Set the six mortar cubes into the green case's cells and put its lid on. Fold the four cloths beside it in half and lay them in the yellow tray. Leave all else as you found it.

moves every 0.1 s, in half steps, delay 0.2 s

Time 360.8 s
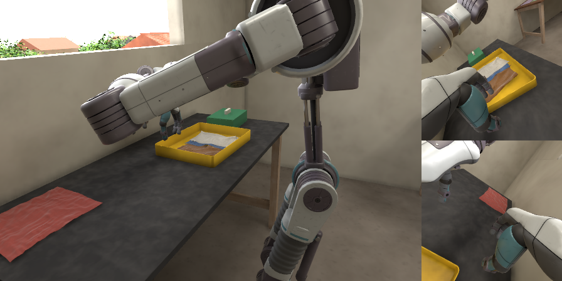C520 R407603576500600500450500413066t521515653i530601655m505601655e529549618 L449602551500600501450501413065t521485653i530399655m505399655e438544420

R434518444t500498500i500502500m500502500 L435520448t500502500i500498500m500498500
R433518446 L433520448i500499500
R433522446t500498500m500502500 L433522446t500502500i500498500
R433522446500500502500 L433520446e502496468
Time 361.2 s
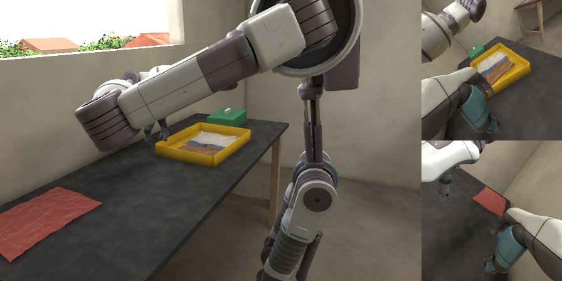C520 R394606566500600500450500413069t521514653i530603655m505603655e514550608 L437605542500600501450501414068t521486653i530398655m505397655e439545410

R434518444t500498500i499502500 L433518446t500502500i500498500m500498500e502494470
R435518446 L435518448e503496474
R442516452500500500500m500501500 L444518454
R451514460i500501500 L450514462i500499500
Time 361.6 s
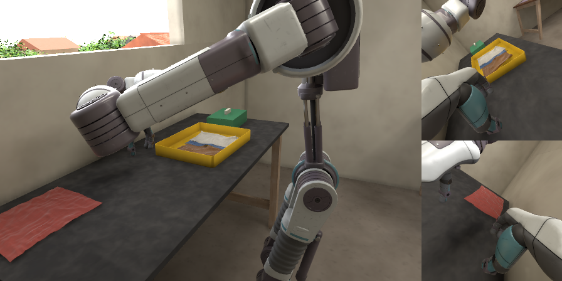C520 R378611553500600500450500413073t521512653i530604655m505604655e500551594 L420610529500600501450501413072t521488653i530396655m505396655e440545403

R465510473 L465510473
R477506481 L477508481
R489504492 L490504490
hold
